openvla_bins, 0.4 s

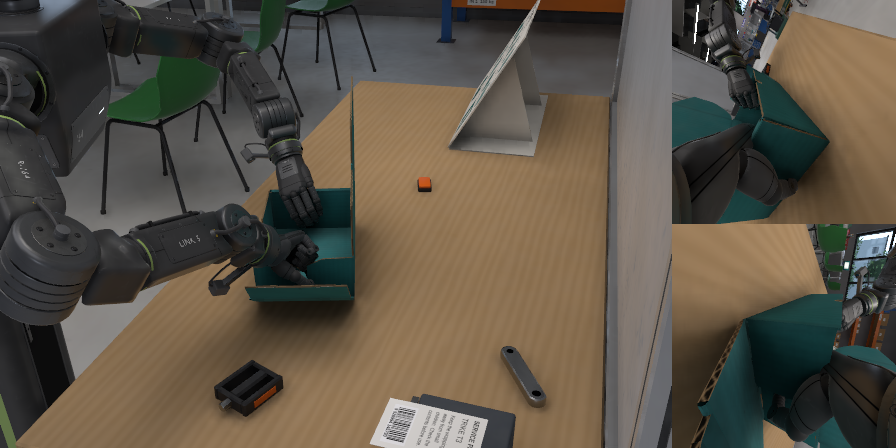R -30 91 1156, 76 60 25, -1 -38 93, 0, tips 19 31 90, 16 42 92, 6 39 52, -9 36 47, -18 35 42. L -58 -8 1363, 39 82 41, -2 -44 90, 12, tips 11 -27 104, 17 -51 104, 3 -52 104, -10 -53 101, -22 -56 92. Base. Camera 664, -4 -88 -48

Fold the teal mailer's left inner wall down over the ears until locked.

124 122 126 128 128 128 0 126 111 139 125 139 135 128 128 128 128 128 128 128 128 128 128 128 128 128 128 128 44 129 129 128 128 128 128 128 127 128 128 128 128 128 127 128 128 128 128
